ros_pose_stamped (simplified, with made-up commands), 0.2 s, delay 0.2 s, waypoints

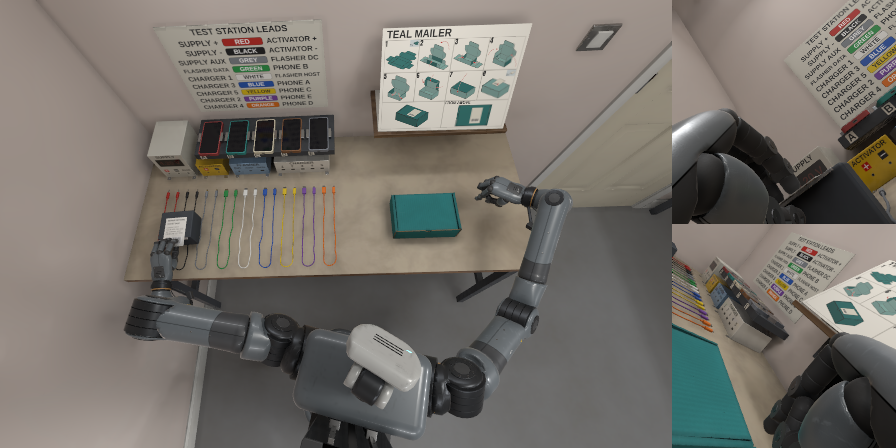R 682 -280 981, 19 44 -88, 29 83 48, 0, tips 23 43 81, 23 47 124, 6 44 75, -13 40 67. L 304 726 894, 82 27 -50, -48 -14 -87, 10, tips 17 -34 124, 25 -61 125, 6 -61 125, -14 -61 121. Base. Camera 67 38 1940, 39 13 -91, 23 -97 -3
right_pose: {position: {x: 0.6818, y: -0.2801, z: 0.9807}, orientation: {x: 0.168, y: 0.955, z: 0.240, w: 0.055}}
right_gripper: {position: 0.0000}
right_thumb: {thumb_x: 0.0232, thumb_y: 0.0430, thumb_z: 0.0808}
right_index: {index_x: 0.0234, index_y: 0.0466, index_z: 0.1236}
right_middle: {middle_x: 0.0056, middle_y: 0.0440, middle_z: 0.0753}
right_ring: {ring_x: -0.0131, ring_y: 0.0400, ring_z: 0.0667}
left_pose: {position: {x: 0.3043, y: 0.7263, z: 0.8937}, orientation: {x: -0.697, y: 0.513, z: -0.290, w: 0.409}}
left_gripper: {position: 0.0103}
left_thumb: {thumb_x: 0.0169, thumb_y: -0.0345, thumb_z: 0.1238}
left_index: {index_x: 0.0248, index_y: -0.0614, index_z: 0.1246}
left_middle: {middle_x: 0.0056, middle_y: -0.0613, middle_z: 0.1249}
left_ring: {ring_x: -0.0138, ring_y: -0.0612, ring_z: 0.1207}
base: {forward: 0.0000, left: 0.0000, turn_left: 0.000}

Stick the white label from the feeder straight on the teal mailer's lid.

right_pose: {position: {x: 0.6820, y: -0.2799, z: 0.9804}, orientation: {x: 0.170, y: 0.954, z: 0.240, w: 0.054}}
right_thumb: {thumb_x: 0.0232, thumb_y: 0.0439, thumb_z: 0.0799}
right_index: {index_x: 0.0234, index_y: 0.0476, index_z: 0.1236}
right_middle: {middle_x: 0.0056, middle_y: 0.0442, middle_z: 0.0757}
right_ring: {ring_x: -0.0131, ring_y: 0.0399, ring_z: 0.0672}
left_pose: {position: {x: 0.3042, y: 0.7265, z: 0.8929}, orientation: {x: -0.701, y: 0.510, z: -0.290, w: 0.406}}
left_gripper: {position: 0.0033}
left_thumb: {thumb_x: 0.0169, thumb_y: -0.0410, thumb_z: 0.1239}
left_index: {index_x: 0.0248, index_y: -0.0601, index_z: 0.1249}
left_middle: {middle_x: 0.0056, middle_y: -0.0608, middle_z: 0.1243}
left_ring: {ring_x: -0.0136, ring_y: -0.0548, ring_z: 0.1207}
base: {forward: -0.0003, left: 0.0000, turn_left: 0.001}
